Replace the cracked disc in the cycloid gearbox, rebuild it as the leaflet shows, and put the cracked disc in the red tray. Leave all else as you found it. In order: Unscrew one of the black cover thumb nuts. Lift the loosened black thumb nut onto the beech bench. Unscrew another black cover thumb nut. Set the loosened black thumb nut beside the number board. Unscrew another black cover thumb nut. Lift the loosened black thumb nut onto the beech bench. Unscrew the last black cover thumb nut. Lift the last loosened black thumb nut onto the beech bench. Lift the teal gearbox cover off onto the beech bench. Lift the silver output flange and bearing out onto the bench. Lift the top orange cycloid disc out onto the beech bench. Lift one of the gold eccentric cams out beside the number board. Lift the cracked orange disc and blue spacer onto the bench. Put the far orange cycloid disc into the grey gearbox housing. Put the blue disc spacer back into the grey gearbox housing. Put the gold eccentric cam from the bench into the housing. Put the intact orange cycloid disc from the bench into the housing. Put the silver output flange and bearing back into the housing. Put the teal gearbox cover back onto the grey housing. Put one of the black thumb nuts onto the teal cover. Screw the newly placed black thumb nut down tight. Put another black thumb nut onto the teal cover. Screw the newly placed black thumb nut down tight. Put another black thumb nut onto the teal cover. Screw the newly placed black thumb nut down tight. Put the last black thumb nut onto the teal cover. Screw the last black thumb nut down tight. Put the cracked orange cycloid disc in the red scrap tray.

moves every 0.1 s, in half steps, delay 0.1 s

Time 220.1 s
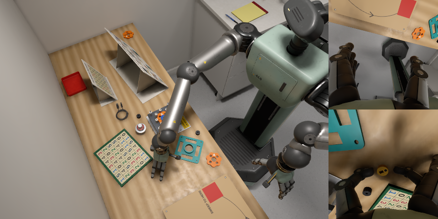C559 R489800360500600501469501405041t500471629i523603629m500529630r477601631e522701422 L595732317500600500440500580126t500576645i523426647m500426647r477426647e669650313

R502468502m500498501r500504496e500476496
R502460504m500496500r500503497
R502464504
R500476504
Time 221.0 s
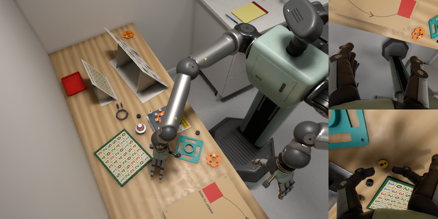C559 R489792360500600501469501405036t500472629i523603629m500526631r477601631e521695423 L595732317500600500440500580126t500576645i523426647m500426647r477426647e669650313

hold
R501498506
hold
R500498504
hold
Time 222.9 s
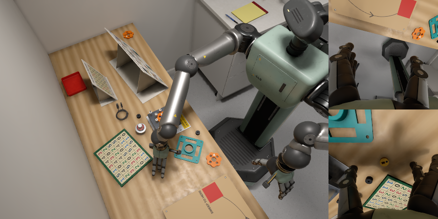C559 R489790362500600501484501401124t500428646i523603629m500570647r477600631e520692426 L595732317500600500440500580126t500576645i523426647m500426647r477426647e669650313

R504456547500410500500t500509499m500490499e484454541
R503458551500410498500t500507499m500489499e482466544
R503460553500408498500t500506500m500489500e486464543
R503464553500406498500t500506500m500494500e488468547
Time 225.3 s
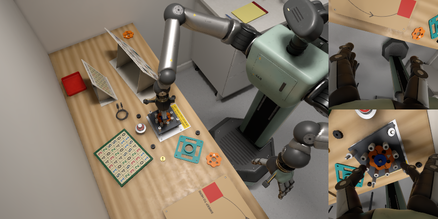C559 R492772415499600503492497600082t500449645i523601631m500549647r477602630e509670479 L595732317500600500440500580126t500576645i523426647m500426647r477426647e669650313

hold
R502498500
R502498500
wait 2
R500512500
R500524500
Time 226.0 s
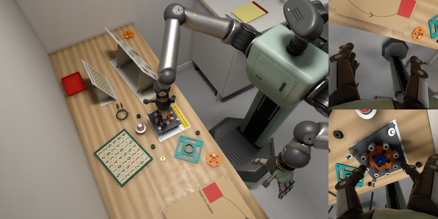C559 R492772415499600503492497600082t500449645i523601631m500549647r477602630e509670479 L595732317500600500440500580126t500576645i523426647m500426647r477426647e669650313

R500530500e489530493
R500530500e488534497
R500530502e490530495
R502526502
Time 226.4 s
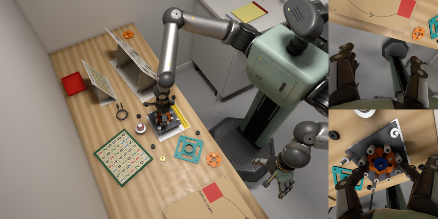C559 R491779415500600503492497600082t500449645i523601631m500549647r477602630e508675478 L595732317500600500440500580126t500576645i523426647m500426647r477426647e669650313

R502514502
R502504502
hold
hold
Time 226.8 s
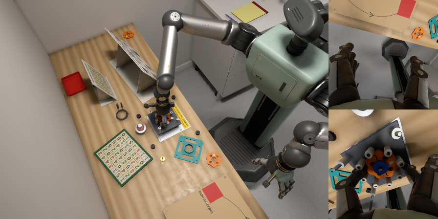C559 R491782415499600503492497600082t500449645i523601631m500549647r477602630e507678478 L595732317500600500440500580126t500576645i523426647m500426647r477426647e669650313

Rt500501500i500502498m500499500
Rt500504500m500495500
hold
Rt500504500m500495500
R502502502t500504500m500495500
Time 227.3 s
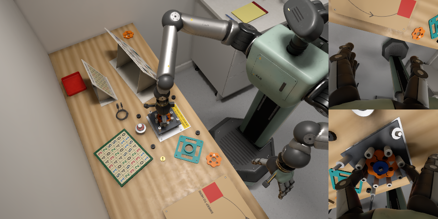C559 R491782415499600502492498600078t500450645i523600631m500546647r477602630e507678478 L595732317500600500440500580126t500576645i523426647m500426647r477426647e669650313

Rt500504500m500495500
Rt500505500m500501500
Rm500501500
Rt500505500
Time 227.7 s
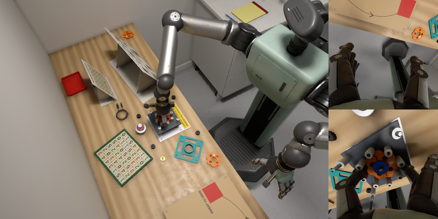C559 R491782415499600502492498600075t500451645i523600632m500544647r477602630e507678478 L595732317500600500440500580126t500576645i523426647m500426647r477426647e669650313

Rt500505500
hold
Rt500505500
Rt500505500
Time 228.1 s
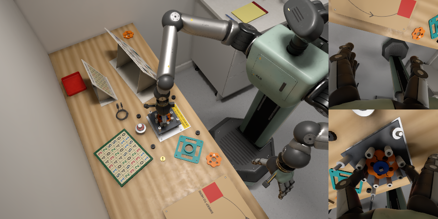C559 R491782415499600502492498600074t500453645i523600632m500545647r477602630e507678478 L595732317500600500440500580126t500576645i523426647m500426647r477426647e669650313

Rt500501500
Rt500504500i500502498m500494499r500499501
Rt500507500i500499501m500488499r500495504
Rt500510500i500495504m500485499r500494505
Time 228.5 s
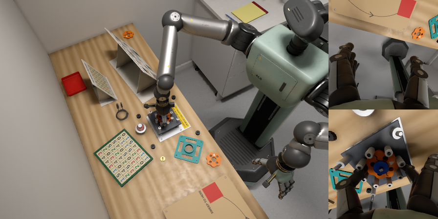C559 R491782415499600502492497600074t500453645i523600632m500545647r477602630e507678478 L595732317500600500440500580126t500576645i523426647m500426647r477426647e669650313

Ri500493505m500487499r500494505
Rt500512500i500493505m500487499r500494505
Ri500493505m500487499r500494505
Ri500493504r500493505
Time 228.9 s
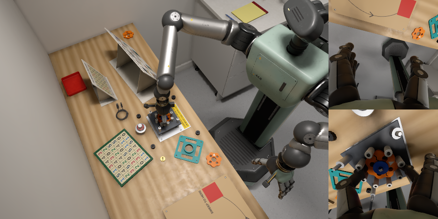C559 R491782415499600502492498600071t500454645i523593637m500542646r477596635e507678478 L595732317500600500440500580126t500576645i523426647m500426647r477426647e669650313

Ri500493504
Ri500502498r500504497
Rt500508500r500505496
Rr500505496
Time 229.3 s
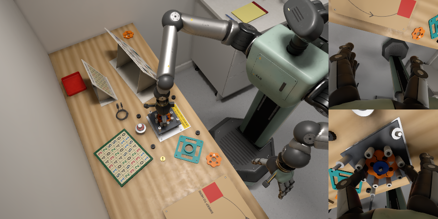C559 R491782415500600503491497600070t500454645i523586641m500542646r477593637e507678478 L595732317500600500440500580126t500576645i523426647m500426647r477426647e669650313

Ri500505496m500486499r500505496
Ri500505496r500503497
Ri500505496r500502499
Rt500505500i500505496r500501499
